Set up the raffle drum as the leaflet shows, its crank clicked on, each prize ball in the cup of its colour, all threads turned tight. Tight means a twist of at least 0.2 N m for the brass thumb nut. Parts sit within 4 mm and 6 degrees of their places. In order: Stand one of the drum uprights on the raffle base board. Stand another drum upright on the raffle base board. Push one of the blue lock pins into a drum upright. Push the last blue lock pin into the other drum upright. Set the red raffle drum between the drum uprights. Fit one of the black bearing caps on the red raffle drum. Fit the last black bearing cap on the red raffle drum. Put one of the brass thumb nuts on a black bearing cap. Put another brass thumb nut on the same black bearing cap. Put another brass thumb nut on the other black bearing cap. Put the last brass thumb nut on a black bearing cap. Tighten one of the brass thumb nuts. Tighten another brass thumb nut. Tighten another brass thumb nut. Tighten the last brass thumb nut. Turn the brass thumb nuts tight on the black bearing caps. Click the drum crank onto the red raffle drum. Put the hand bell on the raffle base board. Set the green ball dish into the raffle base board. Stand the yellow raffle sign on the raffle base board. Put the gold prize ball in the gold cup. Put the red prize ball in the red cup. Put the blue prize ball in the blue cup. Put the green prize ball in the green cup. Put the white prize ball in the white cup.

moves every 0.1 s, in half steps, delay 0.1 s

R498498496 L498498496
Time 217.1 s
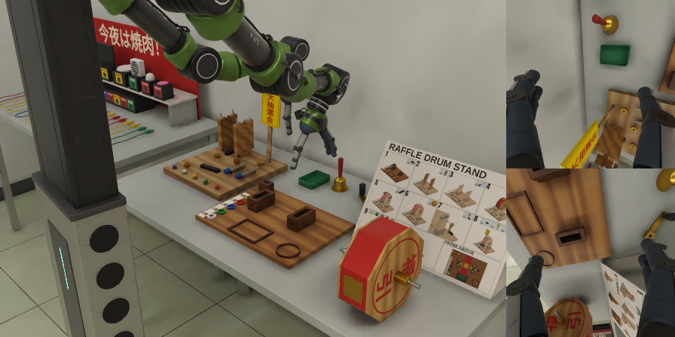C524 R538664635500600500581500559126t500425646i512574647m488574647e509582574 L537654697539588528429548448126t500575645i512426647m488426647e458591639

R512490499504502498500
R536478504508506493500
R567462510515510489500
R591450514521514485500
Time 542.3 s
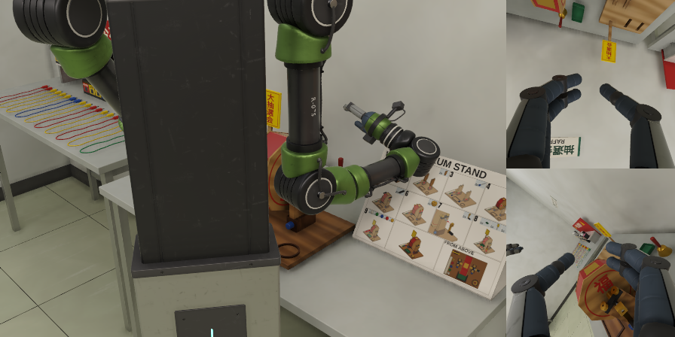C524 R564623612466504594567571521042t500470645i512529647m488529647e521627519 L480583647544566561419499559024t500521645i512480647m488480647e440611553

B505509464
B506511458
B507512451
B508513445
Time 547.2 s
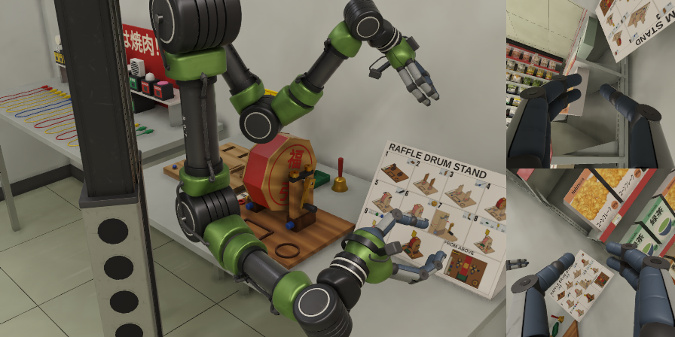C524 R568623456592504538524571434042t500470645i512529647m488529647e472627495 L596595565556575466543509590024t500521645i512480647m488480647e502614586

L484562627500476526500
L484562629500476528500
L484564627500476526500
L484564627498476526500
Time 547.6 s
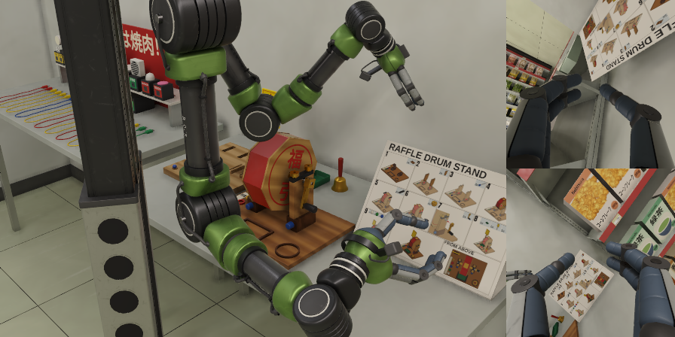C524 R568623456592504538524571434042t500470645i512529647m488529647e472627494 L594606586548583472528515595024t500521645i512480647m488480647e500616594

L484566627500474526500
L484566627500474526500
L484568625500474524500
L482570623498476524500
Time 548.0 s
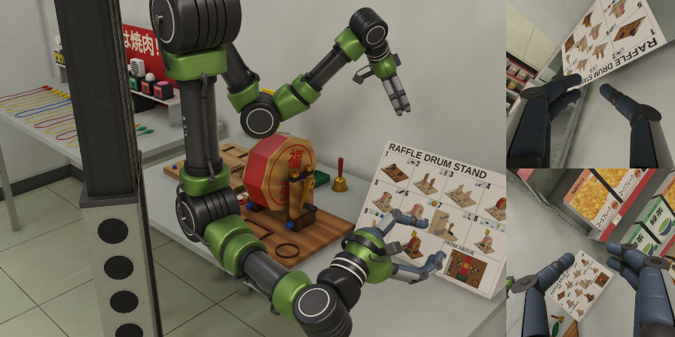C524 R568623456592504538524571434042t500470645i512529647m488529647e472627494 L591617607539589477512519597024t500521645i512480647m488480647e499617602

L482570621497476522500
L480572622497476522500
L478574622499474522500
L476576620499474522500
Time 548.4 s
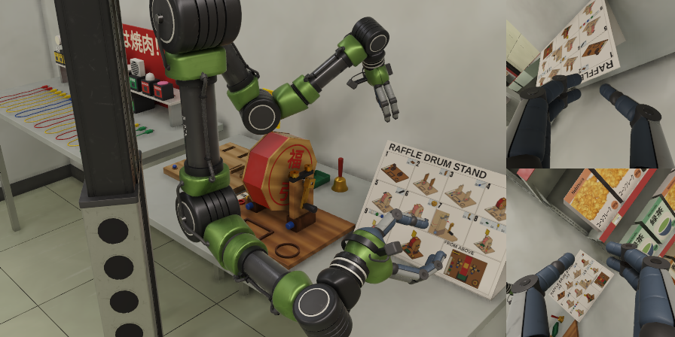C524 R568623456592504538524571434042t500470645i512529647m488529647e472627494 L588629627530593480496522597024t500521645i512480647m488480647e499617608

L474576618499476522500
L474578616499476520500
L471580614499476518500
L467584612499476518500
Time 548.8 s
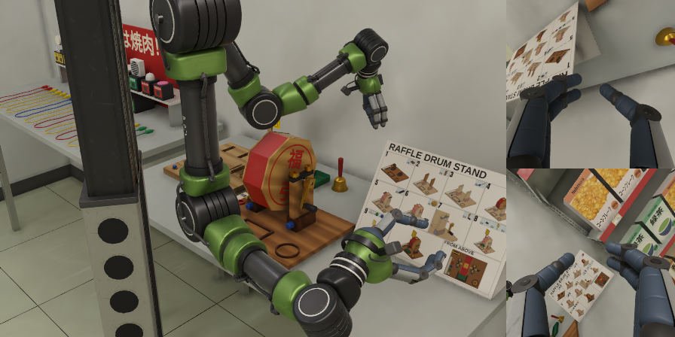C524 R568623456592504538524571434042t500470645i512529647m488529647e472627495 L584642647521596483479522595024t500521645i512480647m488480647e499616615

L465584611499476516500
L463584609501476516500
L461586607501478514500
L459586603503478514500
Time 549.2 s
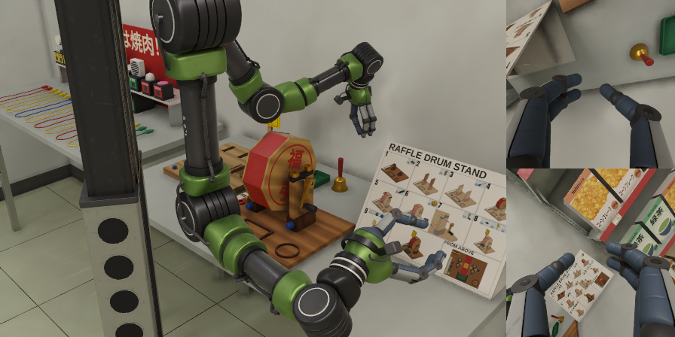C524 R568623456592504538524571434042t500470645i512529647m488529647e472627495 L578657665513598484464520591024t500521645i512480647m488480647e500615622

L458582599503480512500
L458578593503480510500
L461568581502482506500
L466558568504486504500
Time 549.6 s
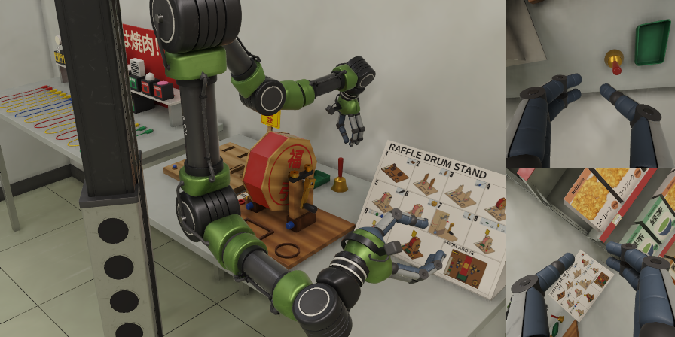C524 R568623456592504538524571434042t500470645i512529647m488529647e472627495 L572671682508599486453516587024t500521645i512480647m488480647e501612629

L471546554504488502500
L479532539
L485520523
L493508511502498500500
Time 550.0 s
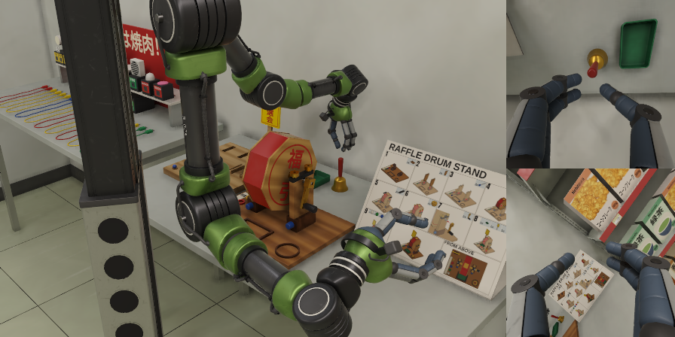C524 R568623457592504538524571434042t500470645i512529647m488529647e472627495 L567679691508599488447515584024t500521645i512480647m488480647e502610633

hold
hold
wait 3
L498498496
hold
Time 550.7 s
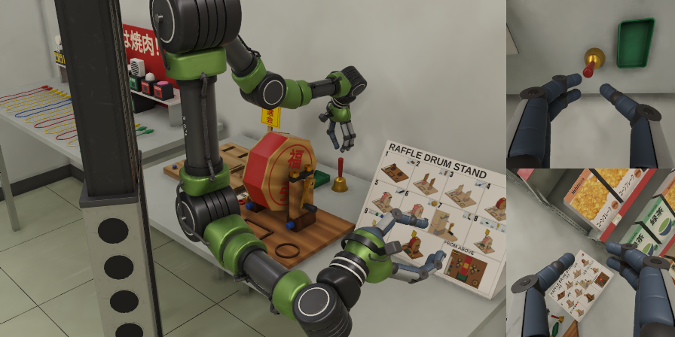C524 R568623457592504538524571434042t500470645i512529647m488529647e472627495 L567679692508599488447514583024t500521645i512480647m488480647e502609634

hold
hold
L496510496
L494524494
L491538491500502500500
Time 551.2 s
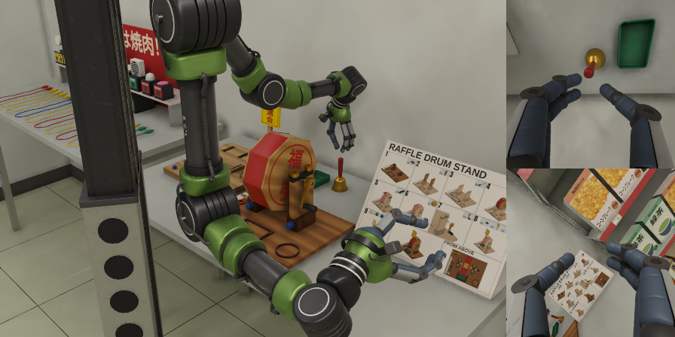C524 R568623456592504538524571434042t500470645i512529647m488529647e472627495 L567680691508599488447514583024t500521645i512480647m488480647e502610634

L493544490
L495544490500502500500
L497540492
L498532494
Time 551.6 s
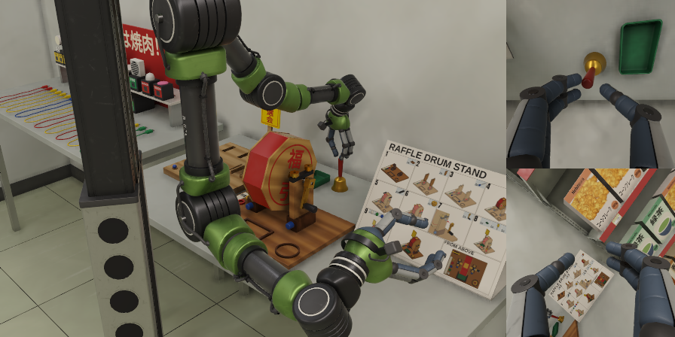C524 R568623456592504538524571434042t500470645i512529647m488529647e472627495 L566687690507599488447514584024t500521645i512480647m488480647e502610633

L498524496
L498514496
hold
hold
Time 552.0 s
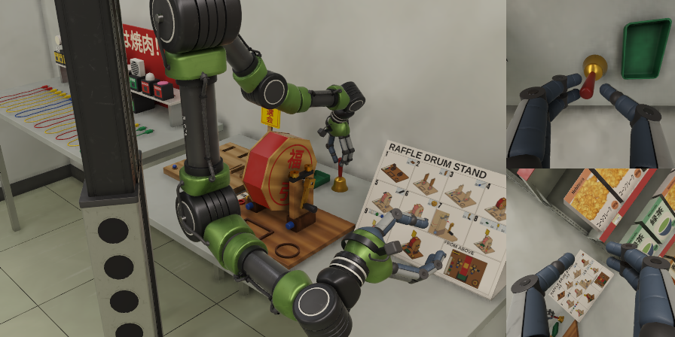C524 R568623457592504538524571434042t500470645i512529647m488529647e472627495 L566691689507599488448514584024t500521645i512480647m488480647e503609634

hold
hold
Lt500495500i500506500m500505500
L498498500500502500500
Li500506500m500505500
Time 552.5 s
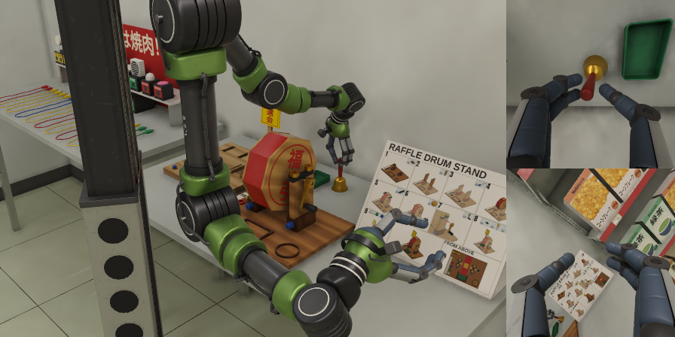C524 R568623456592504538524571434042t500470645i512529647m488529647e472627495 L566692689507599488448514584020t500519645i512482647m488482647e503609634

Lt500495500i500506500m500505500
L498498500500500500500i500506500m500505500
Lt500495500i500506500m500502500
Lt500499500i500501499
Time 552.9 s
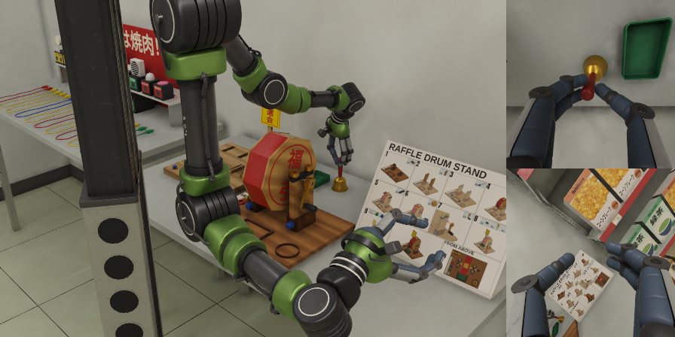C524 R568623456592504538524571434042t500470645i512529647m488529647e472627495 L566692689507599488448514584009t500514645i512489647m488487647e503609634

Lt500496498i500504498m500505498
Lt500492496i500507497m500509497
L500496500i500507497m500508497
L500484500t500492497m500508497
L498470498
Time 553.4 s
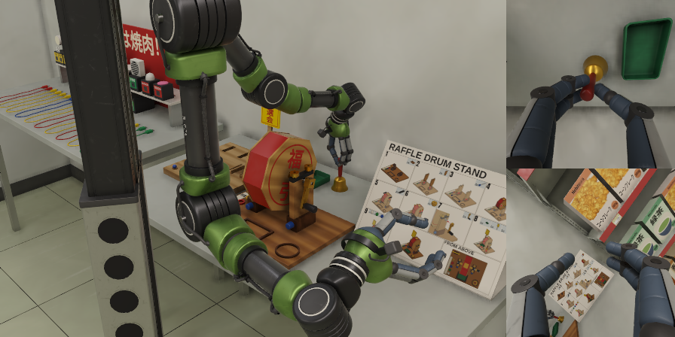C524 R568623457592504538524571434042t500470645i512529647m488529647e472627495 L566692689507599488448514584006t500512645i512491646m488488647e503609634

L498452494t500492497i500506498m500508497
L497438486500502500500
L495434456498510502500t500491496m500509496
L491438420496520504500t500489496i500507497m500510496
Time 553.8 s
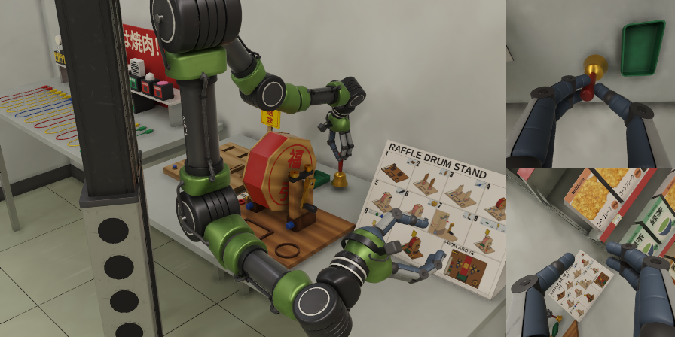C524 R568623457592504538524571434042t500470645i512529647m488529647e472627495 L566686689507599488448514585006t500512645i512491646m488488647e501611632

L489446390496528506500t500489495i500508497m500511496
L486452375496532504500
L481454369496532502500
L479454369494532500500
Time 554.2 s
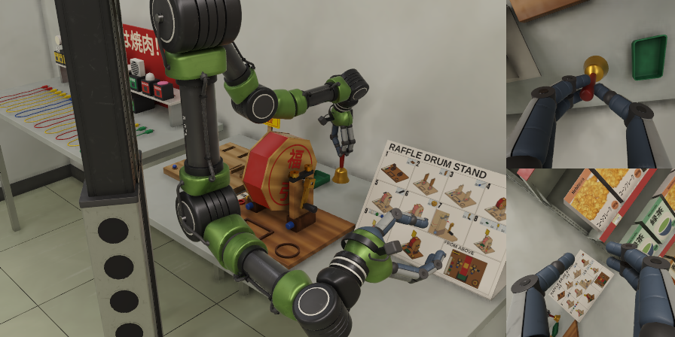C524 R568623457592504538524571434042t500470645i512529647m488529647e472627495 L565676673503599486460514590005t500512644i512491646m488488647e495617623

L475454369494530498500
L474454371494530496500
L468456372496530496500
L466456374496530494500
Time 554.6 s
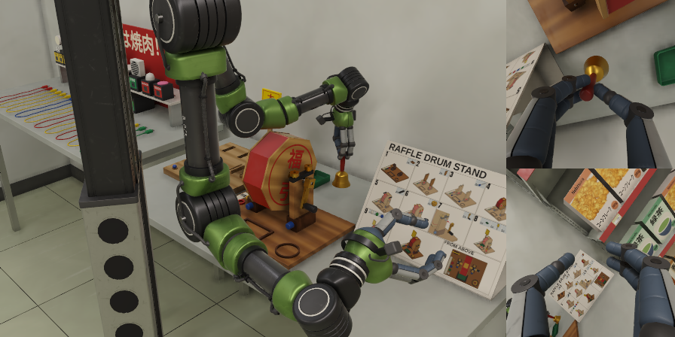C524 R568623456592504538524571434042t500470645i512529647m488529647e472627495 L562669652501599484476516596005t500512644i512491646m488488647e485622613

L460458372496530494500
L456460375493528492500
L448466375493530492500
L442472378493530492500
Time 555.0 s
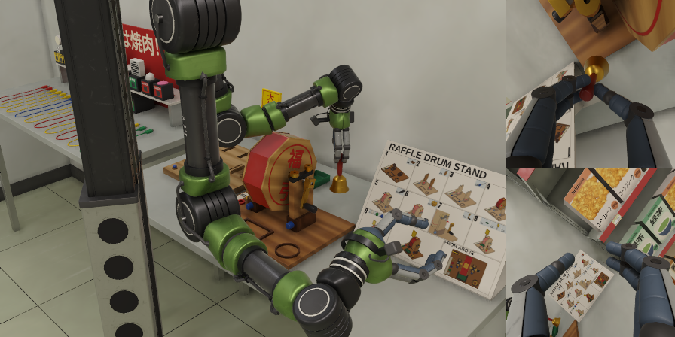C524 R568623456592504538524571434042t500470645i512529647m488529647e472627495 L556662630502598482494518598005t500512644i512491646m488488647e474625606

L432480382496532494500
L424490385498532494500
L415504393500534496500
L407518402500534498500
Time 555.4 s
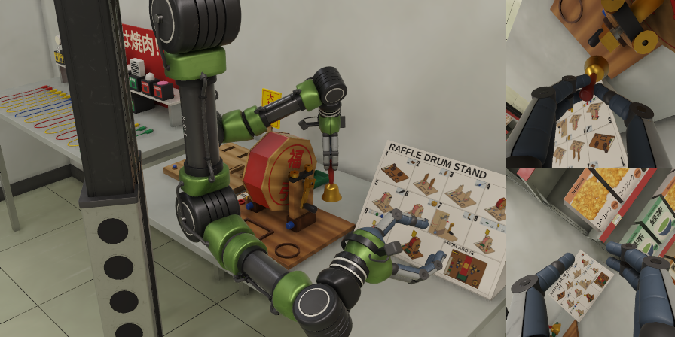C524 R568623456592504538524571434042t500470645i512529647m488529647e472627494 L546659610502598480512520597005t500512644i512491646m488488647e461627603

L400538418502536500500
L397554433504536502500
L401568452506534504500
L410574470508530503500
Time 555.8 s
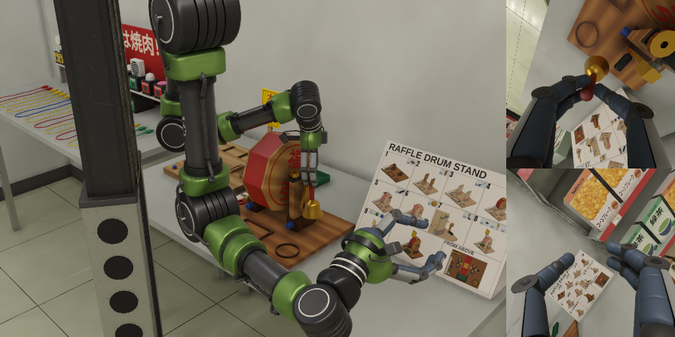C524 R568623456592504538524571434042t500470645i512529647m488529647e472627494 L531664595499598482532518593005t500512644i512491646m488488647e444626605

L427576485506524504500
L445572494506516504500
L466560498504510502500
L482548501
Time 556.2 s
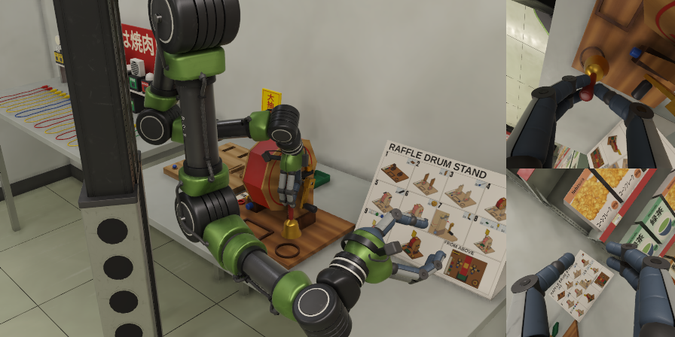C524 R567623456592504538524571434042t500470645i512529647m488529647e472627494 L518676591494599487545515588005t500512644i512491646m488488647e432623611

L492530501
hold
hold
Lt500490496m500512495
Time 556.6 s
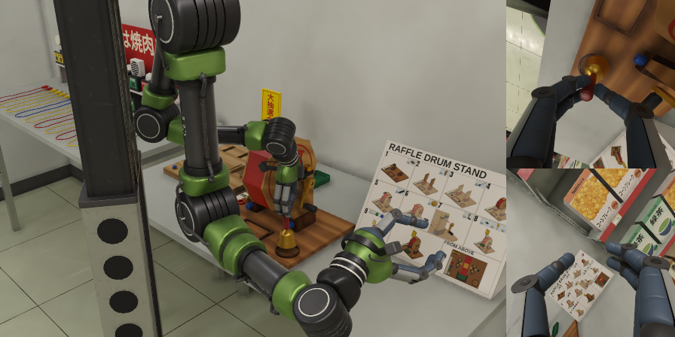C524 R568623456592504538524571434042t500470645i512529647m488529647e472627494 L516683591493599488547514587005t500512644i512491646m488488647e431623613

hold
hold
hold
hold
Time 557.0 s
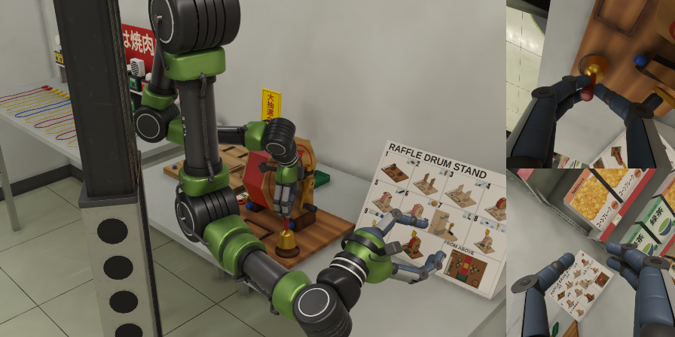C524 R568623456592504538524571434042t500470645i512529647m488529647e472627494 L516683591494599488547514587005t500512645i512491646m488488647e431623613

L498498502
hold
L498500502
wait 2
L500500498
L500502494498500502500
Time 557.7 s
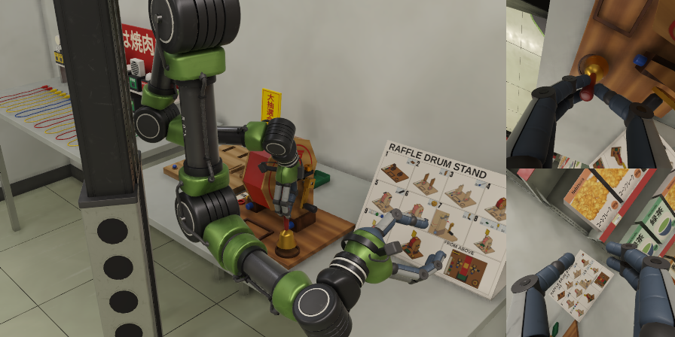C524 R568623456592504538524571434042t500470645i512529647m488529647e472627494 L516683591493599488546514587005t500512645i512491646m488488647e430622613

L501504492
L501506490
L501506490
L501508490
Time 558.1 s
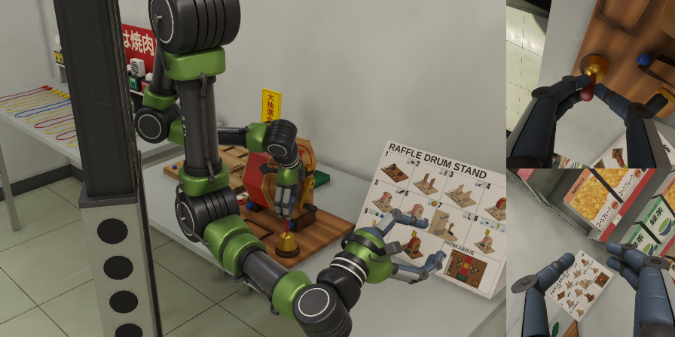C524 R568623456592504538524571434042t500470645i512529647m488529647e472627494 L516684589492599487546515587005t500512645i512491646m488488647e432623612

L499508492
L500510496498500502500
L498512498
L498514500
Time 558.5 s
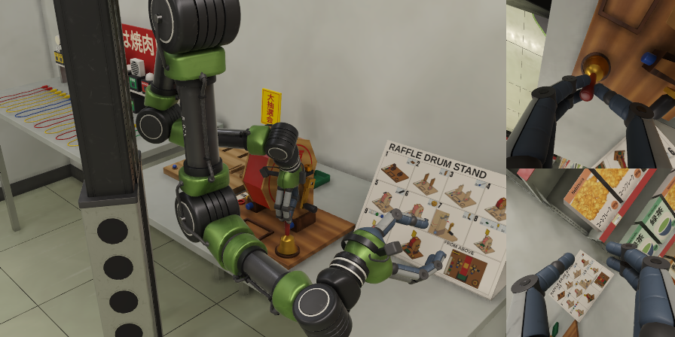C524 R568623456592504538524571434042t500470645i512529647m488529647e472627494 L516686588492599487546516587005t500512645i512491646m488488647e433623612

L498514500500500500500
L498510500
hold
L498498500
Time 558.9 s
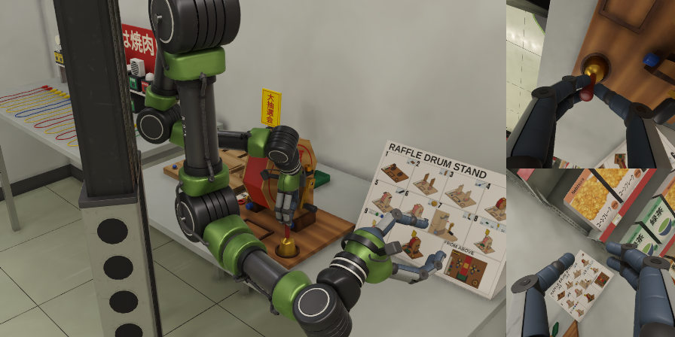C524 R568623456592504538524571434042t500470645i512529647m488529647e472627494 L516688588492599487546516587005t500512644i512491646m488488646e433623612

hold
hold
hold
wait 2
Lt500494498i500504498m500507497
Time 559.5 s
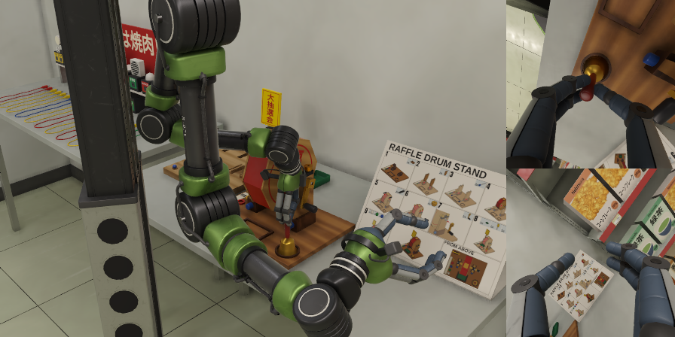C524 R568623456592504538524571434042t500470645i512529647m488529647e472627494 L516687588492599487546516587005t500512644i512492646m488488646e433623612

Lt500499500i500501500m500501500
Lt500501500i500499500m500499500
L498496500t500503500i500498500m500498500
L498474500t500504500i500496500m500497500
L502446500500496498500t500506500i500491500m500494500
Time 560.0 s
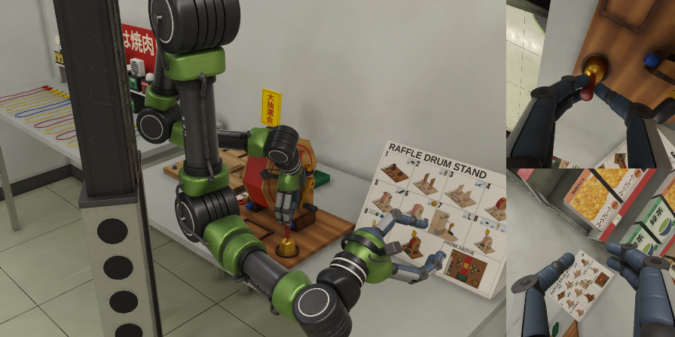C524 R568623456592504538524571434042t500470645i512529647m488529647e472627494 L516687588492599487546516587008t500514645i512490647m488486647e433623612

L516420501493480492500t500515500i500481499m500485499
L530406500487462487500t500521501i500473499m500480500
L544412501479442481500t500526501i500473500m500475500
L552426501474430478500t500527500i500474500m500473500
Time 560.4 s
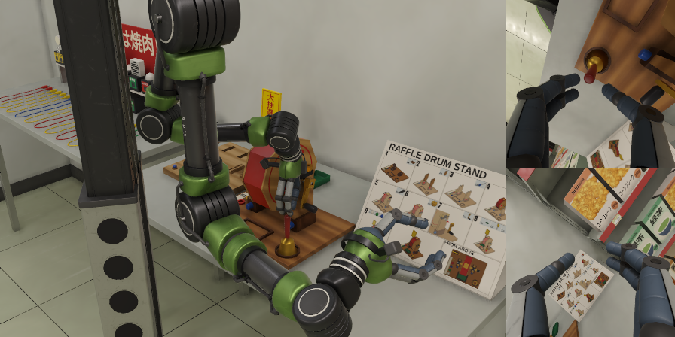C524 R568623456592504538524571434042t500470645i512529647m488529647e472627494 L519676588496599483539517591037t500528645i512473646m488473647e433623612

L558440504470422476500t500528499i500474500m500472499
L559448508470420476500t500522499i500478500m500477499
L557454514470418478500
L555458518471418480500m500494500
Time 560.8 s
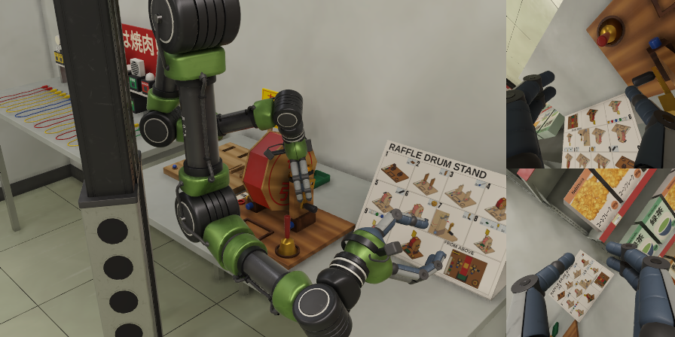C524 R568623456592504538524571434042t500470645i512529647m488529647e472627494 L529665588519594471502529596102t500560646i512441647m488441647e435624608

L554464523469418480500
L554468525469418482500
L550476531469418484500
L548480535469418486500
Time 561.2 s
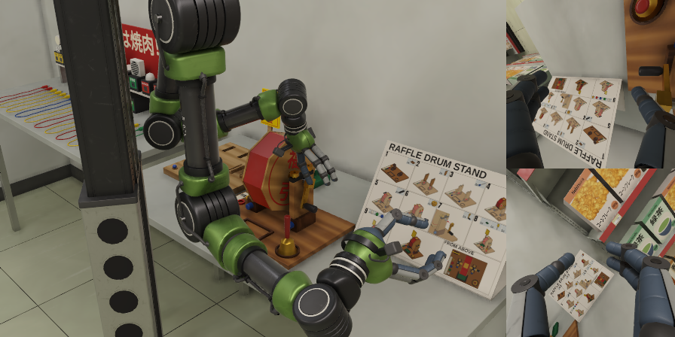C524 R568623456592504538524571434042t500470645i512529647m488529647e472627494 L538659591544585471464547581114t500566645i512435647m488435647e438625605

L545486539469416486500
L543490541469416488500
L539496546467416490500
L537500550467416492500
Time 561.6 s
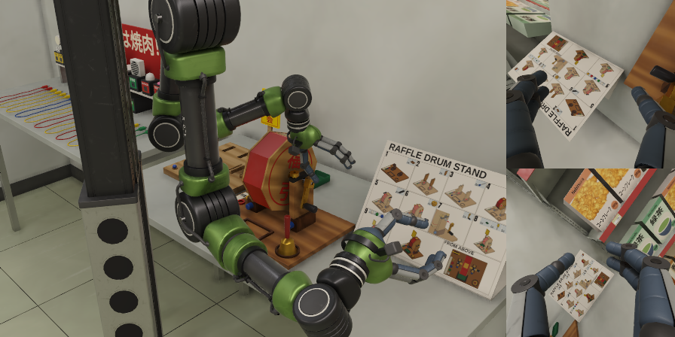C524 R568623456592504538524571434042t500470645i512529647m488529647e472627494 L547656597562576482437562546114t500566645i512435647m488435647e440625603

L533506552467416492500
L532510554468416494500
L528514558468416496500
L524518561468416496500
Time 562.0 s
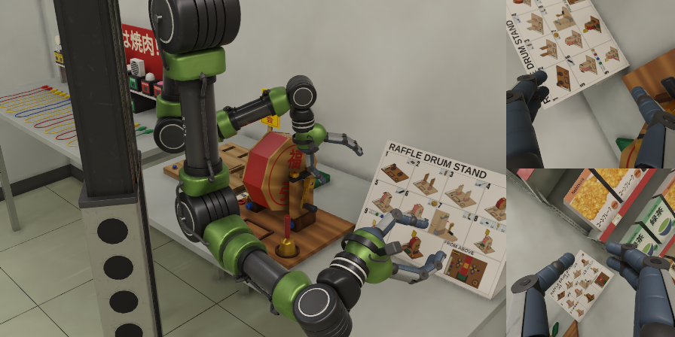C524 R568623456592504538524571434042t500470645i512529647m488529647e472627494 L553656606570571500429570501114t500566645i512435647m488435647e444626602

L522520563468418498500
L518524565468418498500
L516526567466416498500
L515526569466416498500
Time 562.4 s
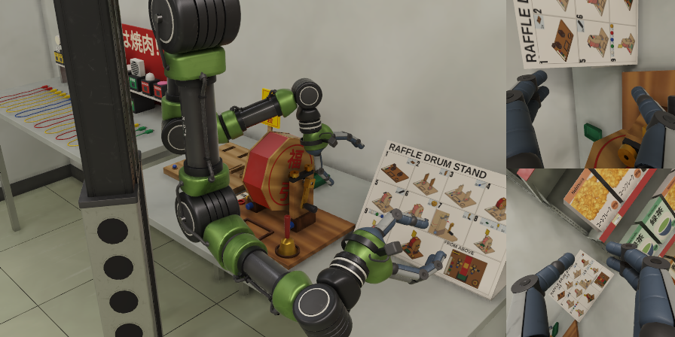C524 R568623456592504538524571434042t500470645i512529647m488529647e472627494 L558660617566572520440567456114t500566645i512435647m488435647e448626601

L511528571466416500500
L507528572466416500500
L505530574468416500500
L503530574468418500500
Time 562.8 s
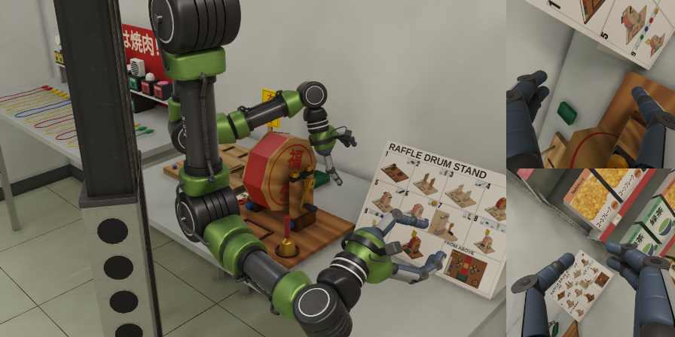C524 R568623456592504538524571434042t500470645i512529647m488529647e472627494 L560665629553578534471555421114t500566645i512435647m488435647e453627601

L501530576466418500500
L497530576466418500500
L495530576466418500500
L491532577466418500500
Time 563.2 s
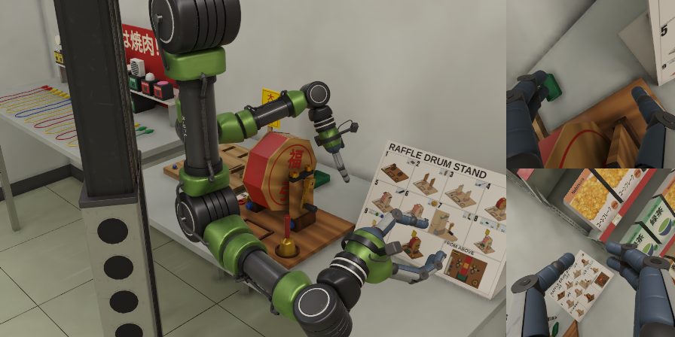C524 R568623456592504538524571434042t500470645i512529647m488529647e472627494 L560670641535585540512538408114t500566645i512435647m488435647e459627603

L491532577466416500500
L489532577466416498500
L487530579466418498500
L485530579464418498500
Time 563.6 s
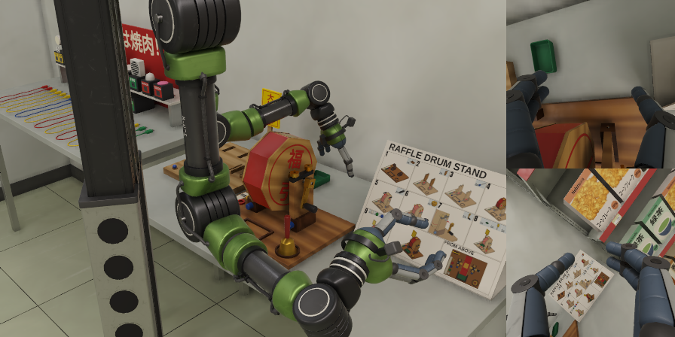C524 R568623456592504538524571434042t500470645i512529647m488529647e472627494 L558676654517593534555520419114t500566645i512435647m488435647e464627607

L483530579464418496500
L483532579464418496500
L481532579466418496500
L479532582466420496500
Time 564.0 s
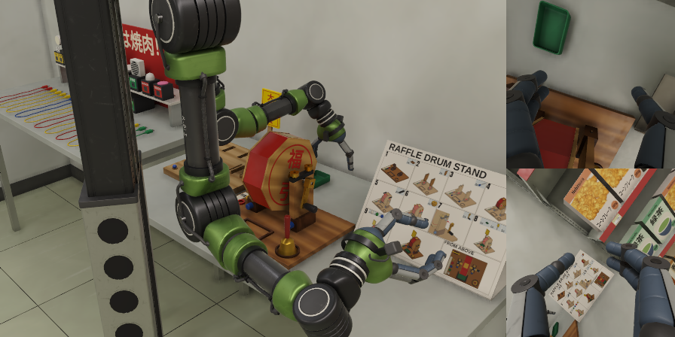C524 R568623456592504538524571434042t500470645i512529647m488529647e472627494 L555681667505598519587505450114t500566645i512435647m488435647e469626612

L477532582464420494500
L475534582464418494500
L475534582464418494500
L475534582465418492500
